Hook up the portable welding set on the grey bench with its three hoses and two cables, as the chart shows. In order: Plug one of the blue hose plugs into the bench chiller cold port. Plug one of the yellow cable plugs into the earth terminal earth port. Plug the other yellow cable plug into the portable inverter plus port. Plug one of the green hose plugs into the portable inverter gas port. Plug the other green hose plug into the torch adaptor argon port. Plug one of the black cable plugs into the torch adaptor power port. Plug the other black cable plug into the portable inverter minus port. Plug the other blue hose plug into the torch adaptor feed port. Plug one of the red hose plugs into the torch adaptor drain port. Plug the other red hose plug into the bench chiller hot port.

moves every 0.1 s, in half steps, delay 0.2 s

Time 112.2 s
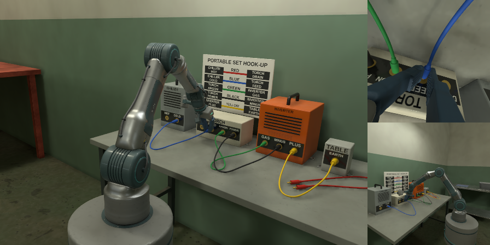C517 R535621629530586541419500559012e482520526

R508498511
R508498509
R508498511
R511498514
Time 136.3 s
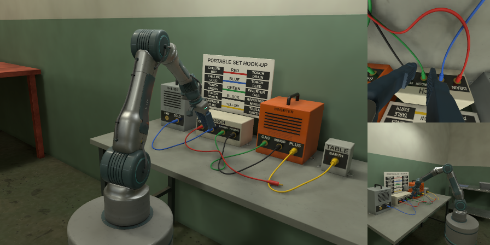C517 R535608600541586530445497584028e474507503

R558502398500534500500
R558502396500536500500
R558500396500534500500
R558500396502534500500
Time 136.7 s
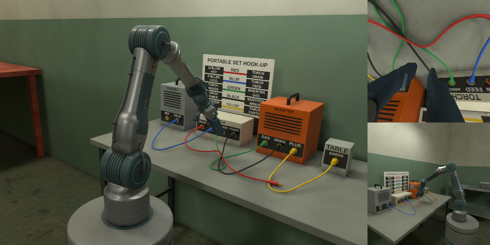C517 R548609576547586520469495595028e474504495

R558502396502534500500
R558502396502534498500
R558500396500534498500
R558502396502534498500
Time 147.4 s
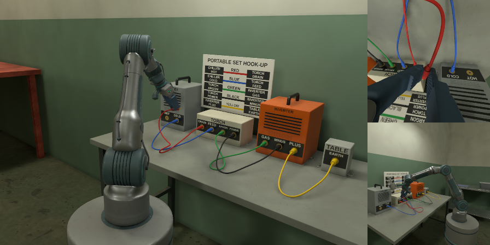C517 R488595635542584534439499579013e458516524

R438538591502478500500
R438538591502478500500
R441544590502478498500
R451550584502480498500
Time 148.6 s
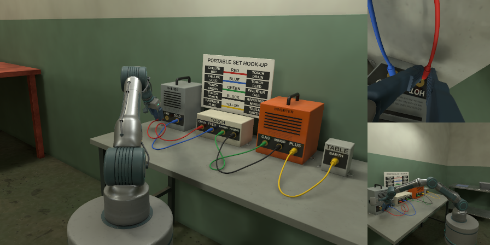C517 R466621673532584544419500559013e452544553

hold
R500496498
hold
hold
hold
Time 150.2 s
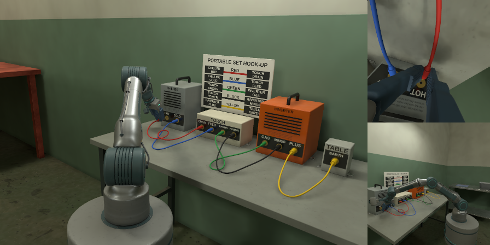C517 R467621673531584543419500559013e453544553

hold
R502496500
R505496503
R507496505
R509496506
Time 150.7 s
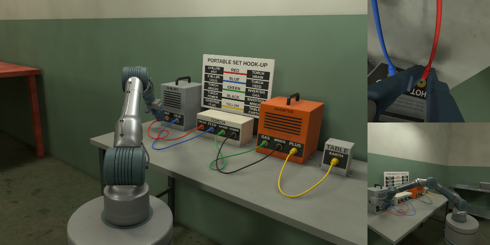C517 R468621674531585543419500559013e453545553

R509496506
R507496507502500500500
R507496507
R507496507
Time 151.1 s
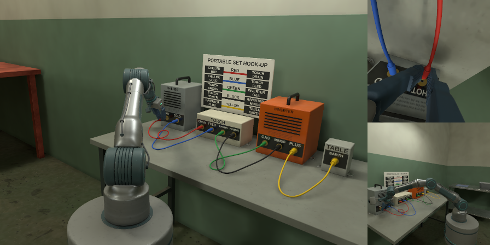C517 R469621676531584544419500559013e454546555

R509496506
R507496507
R507496507
R507496507
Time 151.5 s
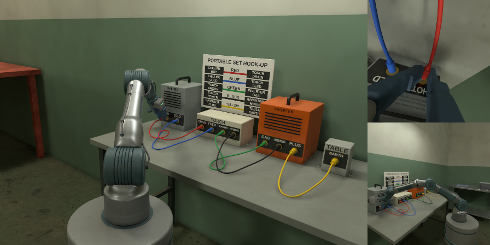C517 R471621678531584544419500559013e454548556

R511496506
R511496506
R512496508
R512496508
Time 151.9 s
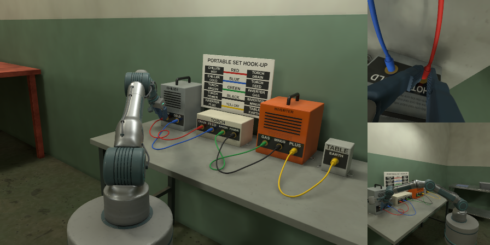C517 R472621679531584544419500558013e455551557

R512496510
R514496512502500498500
R514496512
hold
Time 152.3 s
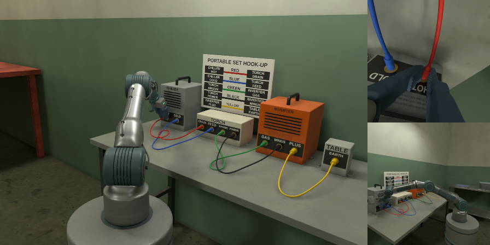C517 R473621681531585543419500559013e455554559

hold
R504496499
R499496492
R498496490
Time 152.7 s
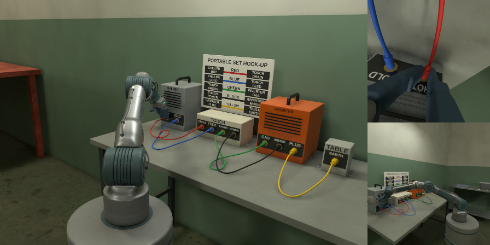C517 R473621681532584543419500559013e455554559

hold
hold
R501494494498502500521
R501492494
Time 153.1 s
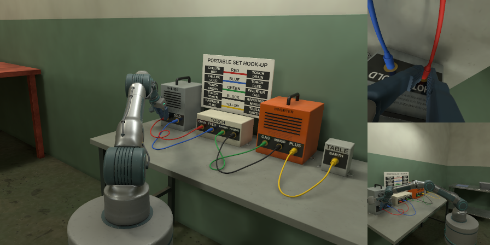C517 R473621681532584544419500558013e455552558

R493480485
R483464473
R467440455
R457422445
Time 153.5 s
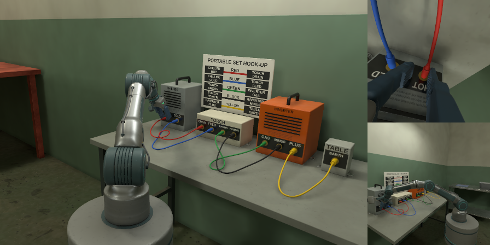C517 R471616677532584543419500559034e454549556

R452412438
R453412435
R451414434
R453416435
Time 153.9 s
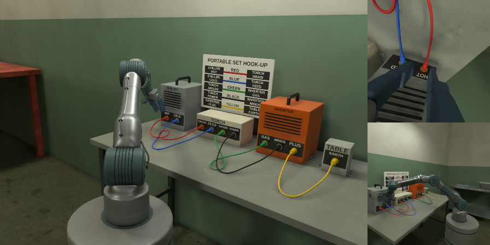C517 R461600666532584544419500559034e450534545

R459424443
R467436453
R475454464
R483466475
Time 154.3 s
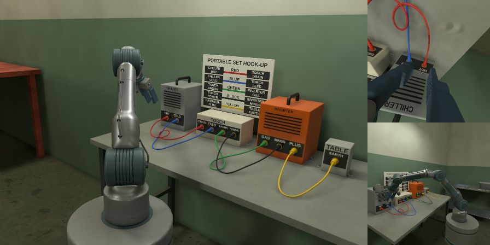C517 R454587656532584544419500559034e447524534

R491482485
hold
hold
R502496498
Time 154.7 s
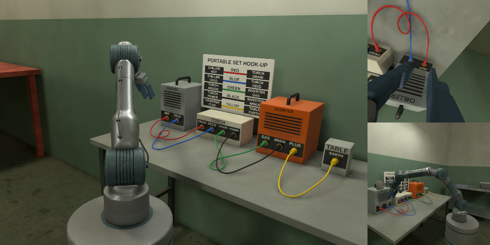C517 R451583653532584543419500559034e447522532

hold
hold
hold
hold
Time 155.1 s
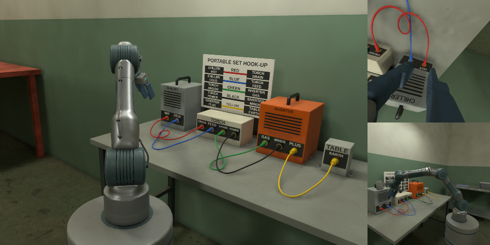C517 R451583653532584543419501559034e447522532

hold
hold
hold
hold
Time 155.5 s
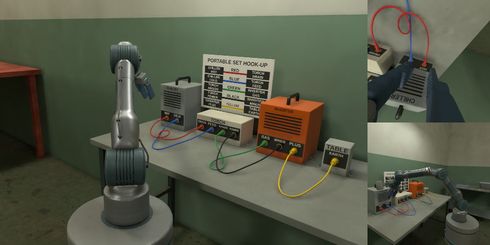C517 R451583653532584543419501559034e447522532

hold
hold
hold
hold
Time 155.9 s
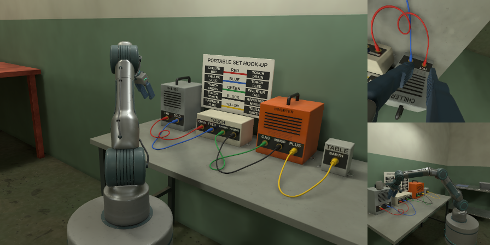C517 R451583653532584543419501559034e447522532

done
